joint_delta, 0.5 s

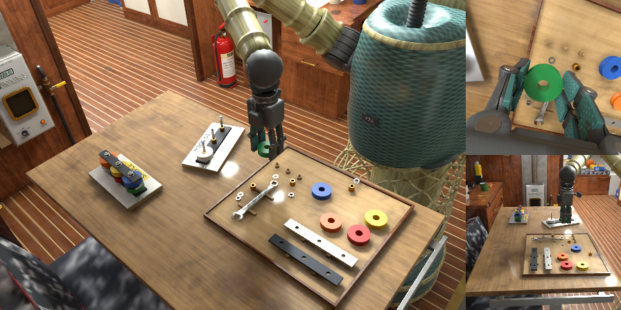R joints 139 31 57 118 -54 -71 60, 585 -49 970, 1 0 -100, -14 99 0, 49. Torso joints 455. Camera 1128 587 1653, -43 -63 -64, -78 62 -9

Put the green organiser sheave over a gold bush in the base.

R536664454552452427343492 T499
